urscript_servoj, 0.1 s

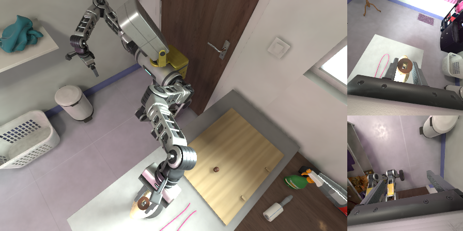R joints -11 112 19 124 -68 84 -142, 327 -332 962, 0 0 -100, 0 -100 0, 110. L joints 132 3 86 59 93 89 -58, 516 516 1245, 70 7 -71, 10 -100 0, 36. Torso joints 327. Base. Camera 477 542 1827, -35 -30 -89, -75 66 8
servoj([-0.1838, 1.9599, 0.3285, 2.1600, -1.1819, 1.4630, -2.4736]) # right
rq_move(0) # right
servoj([2.3006, 0.0504, 1.4934, 1.0369, 1.6211, 1.5545, -1.0157]) # left
rq_move(172) # left
set_torso([0.327])
set_base([0.000, 0.000, 0.0000])

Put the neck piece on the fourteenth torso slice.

servoj([-0.1849, 1.9605, 0.3289, 2.1595, -1.1817, 1.4627, -2.4738]) # right
servoj([2.3006, 0.0475, 1.4937, 1.0431, 1.6216, 1.5536, -1.0191]) # left
rq_move(195) # left
